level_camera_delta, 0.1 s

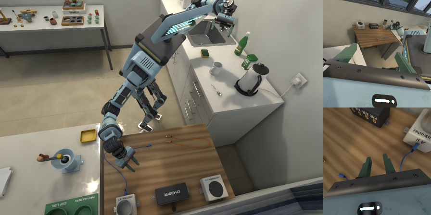R -88 954 225, 55 76 -35, -53 -1 -85, 33. L 434 550 1008, -34 39 -86, -94 -8 34, 110. Base. Camera 1044, 6 82 56, 100 -7 0

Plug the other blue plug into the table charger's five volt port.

R510501521500482500503 L500500500 B500500500
